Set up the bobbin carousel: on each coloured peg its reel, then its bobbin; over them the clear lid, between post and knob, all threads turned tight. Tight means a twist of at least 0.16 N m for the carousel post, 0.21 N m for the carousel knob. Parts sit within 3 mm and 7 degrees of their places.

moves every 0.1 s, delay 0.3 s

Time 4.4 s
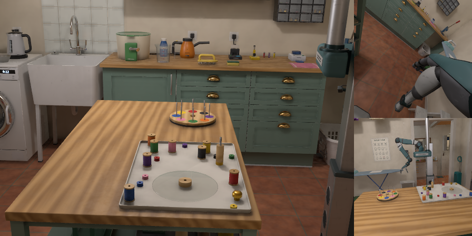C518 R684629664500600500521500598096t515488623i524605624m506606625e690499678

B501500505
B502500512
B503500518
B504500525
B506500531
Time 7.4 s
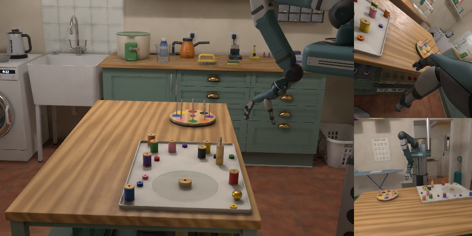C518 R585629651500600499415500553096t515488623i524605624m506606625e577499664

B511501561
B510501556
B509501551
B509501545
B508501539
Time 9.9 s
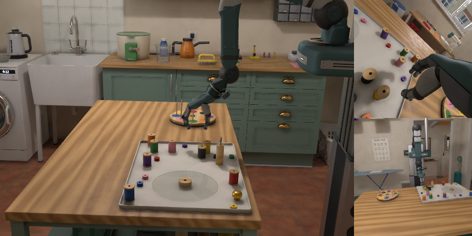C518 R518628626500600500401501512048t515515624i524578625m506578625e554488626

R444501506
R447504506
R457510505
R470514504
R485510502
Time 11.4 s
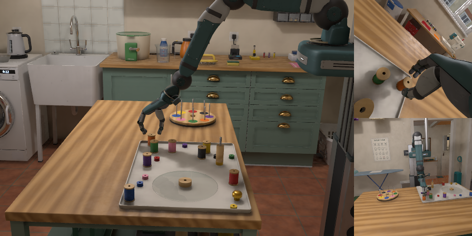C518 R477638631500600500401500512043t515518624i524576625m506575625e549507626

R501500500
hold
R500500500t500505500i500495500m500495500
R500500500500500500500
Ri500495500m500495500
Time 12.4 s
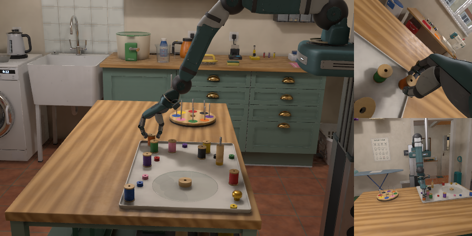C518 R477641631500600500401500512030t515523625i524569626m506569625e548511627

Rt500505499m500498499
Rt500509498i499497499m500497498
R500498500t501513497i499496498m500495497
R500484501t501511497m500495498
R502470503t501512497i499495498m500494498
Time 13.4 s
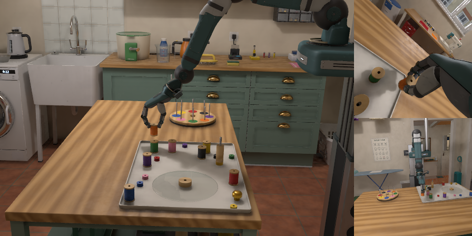C518 R480629635500600500401500515024t515526624i524565625m506566625e550501628

R532489542500509499500
R532490542500510499500
R532491542500510500500
R531490543500510500500
R532490543500510499500
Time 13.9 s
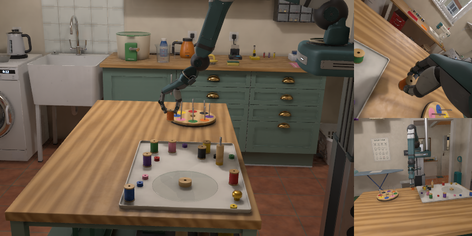C518 R496621655500600500405500530024t515526624i524565626m506566625e557488639

R532491543500510499500
R532491542500511500500
R533491542500511500500
R533492543500511500500
R533494543500511499500
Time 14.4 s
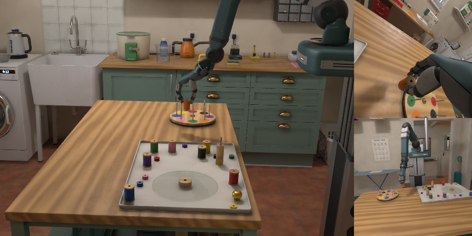C518 R513616677500600500412500548024t515526624i524565626m506566625e565481651

R531497541500510499500
R526504534500508500500
R519509524501506500500
R510507513500503500500
R504503505500501500500
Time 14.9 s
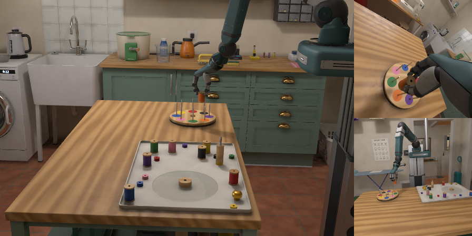C518 R530613698500600500424500565024t515526624i524565626m506566625e576477663

hold
hold
hold
R500500501500500500500
hold
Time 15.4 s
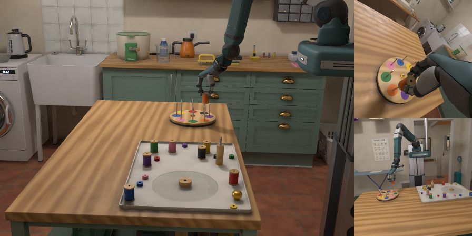C518 R534615702500600500426500568024t515526624i524565626m506566625e578479667

R500499501
hold
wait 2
R499507501
R498514502
R499515502
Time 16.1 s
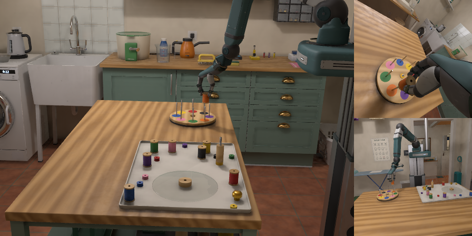C518 R534615703500600500426500568024t515526624i524565626m506566625e578479667

R500513500
R500516500
R501522500
R500527500
R500528500
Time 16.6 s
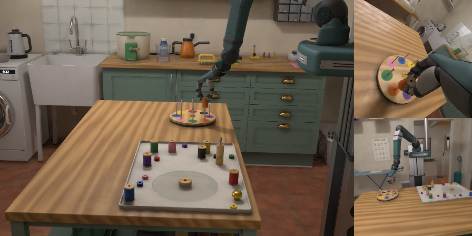C518 R533622703500600500426500568024t515526624i524565626m506566625e576484669

R500523500
R501518500t502512497m499495499
R501510500
hold
hold
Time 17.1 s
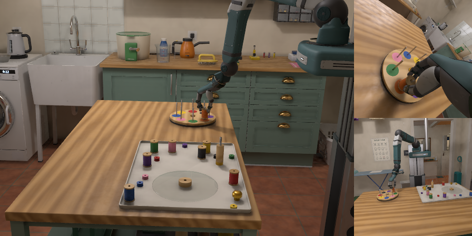C518 R533635703500600500426500568024t515526624i524565626m506566625e573496672

Rt501508498i499496499m500496499
Rt500503500i500499500m500499500
Rt500499500i500501500m500501500
Rt500497500i500503500m500503500
Rt500495500i500505500m500505500
Rt500495500i500508500m500506500
Rt500498500i500505500
Rm501502500
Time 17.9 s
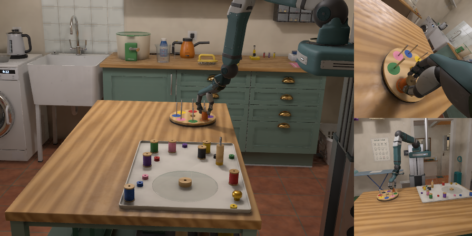C518 R534636703500600500427500568029t516524625i524567626m506568626e572498673

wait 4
R500500499
hold
hold
hold
R500483499t499497500i500503500m500503500
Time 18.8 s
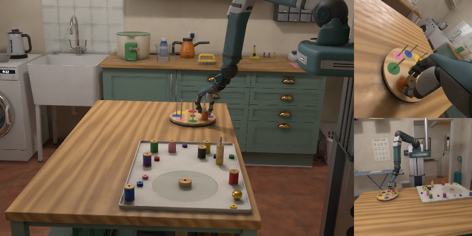C518 R534636703500600500427500568037t516521625i524573626m507573626e572498673

R500467495
R500467478500496500500
R500478459500493500500t500499500
R499489448500491500500
R498497445500490499500
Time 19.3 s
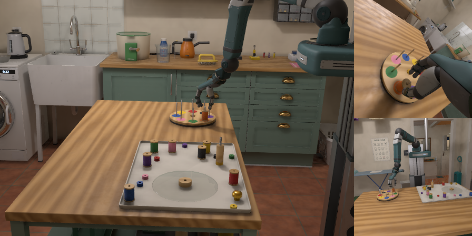C518 R534628701499600500426499567041t515519625i524575626m507575626e573492671

R498501443500488499500
R498503443500488500500
R499504442499488500500
R499504442499487500500
R498504443499487500500
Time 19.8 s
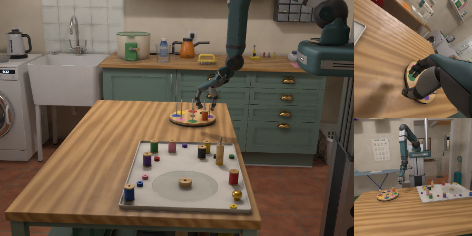C518 R533624674500600501415499552042t515518625i524576626m507576626e568484659

R498504442499486500500
R498505442500485500500
R498505442500485500500
R499507442499485500500
R499510445499486500500
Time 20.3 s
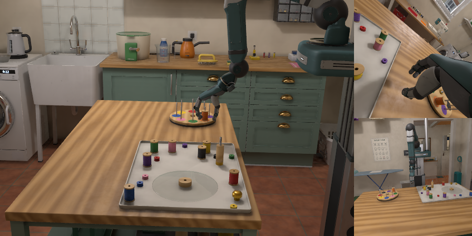C518 R532626644500600500404500530042t515518625i524576626m507576626e559485642

R499514455499488500500
R499516468500492500500
R499511483499496500500
R500504493
hold
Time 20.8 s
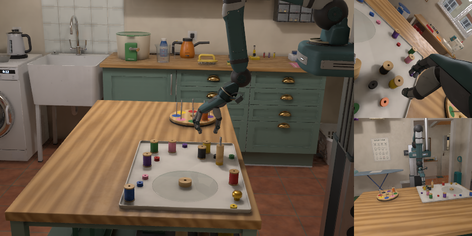C518 R531631618500600500400500505042t515518625i524576626m507576626e553490622

hold
hold
hold
R500509500
R500517500
R500518500
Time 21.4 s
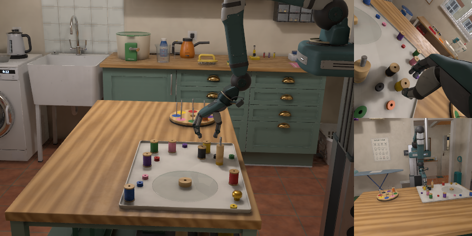C518 R531633615500600500400500503042t515518625i524576626m507576626e552493619

R500514500
R500508500
hold
hold
hold
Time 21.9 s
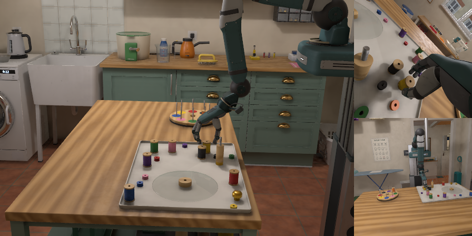C518 R531640615500600500400500503042t515518625i524576626m507576626e550500619

Rt500506500i500493500m500494500
hold
Ri500493500m500494500
Rt500505500i500493500m500494500
Rt500504500i500493500m500494500
Rt500504500i500493500m500494500
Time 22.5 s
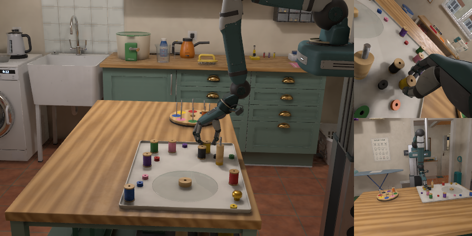C518 R531641615500600500400500503032t515523625i524570626m507571626e550500619

Rt500502499i500497499m500498499
Rt500506498i499497498m500498498
Rt501511497i499496498m500496498
Rt501513497
R500491501t501511498i499495499
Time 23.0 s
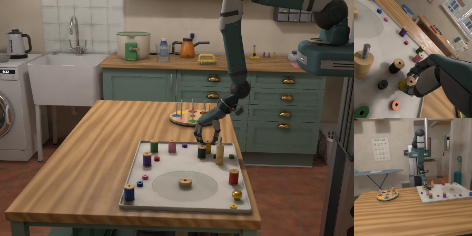C518 R531641615500600500400500503026t515524625i524564626m507566626e550500619

R500476502m499495498
R498467512500503500500m499494498
R494469529500507500500
R490476543500511500500
R488483550500513500500
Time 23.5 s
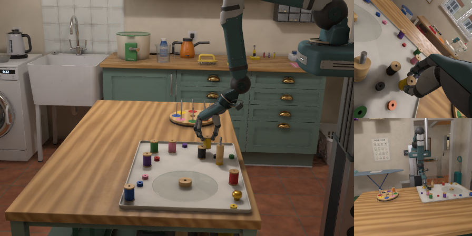C518 R531634616500600500400500504024t515526624i524564626m506566625e551496619

R488487552500513500500
R489490553500513500500
R489491554500512500500
R489492555501511500500
R489492555501511500500
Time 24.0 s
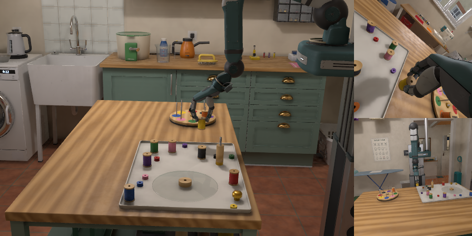C518 R526624639500600500403500525024t515526624i524564626m506566625e557483633

R489493555500511500500
R489493554500510500500
R489492555501509500500
R490492554501509500500
R490493554500508500500
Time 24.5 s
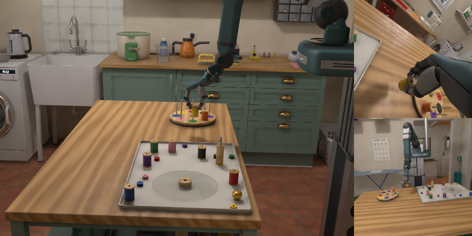C518 R520620668500600500411500545024t515526624i524564626m506566625e564481649

R489493554500508500500
R489492554501507500500
R489493554501507500500
R490494553500507500500
R489496553500507501500
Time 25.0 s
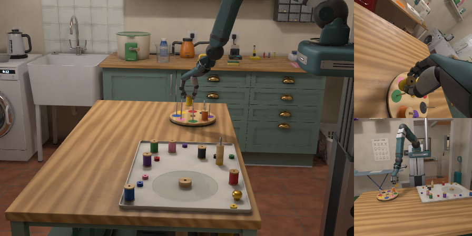C518 R514616696500600499419500558024t515526624i524564626m506566625e569483660

R489499553501506501500
R491504546501505500500
R494511534501503500500
R497512519
R499507507
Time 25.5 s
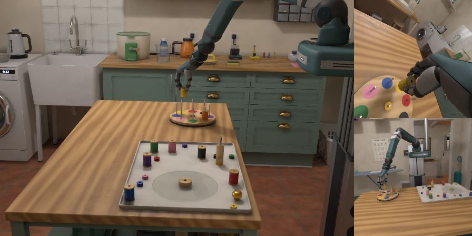C518 R508614724500600500426500567024t515526624i524564626m506566625e573491670

hold
hold
R500502501t500510497
R499505501
R499507500
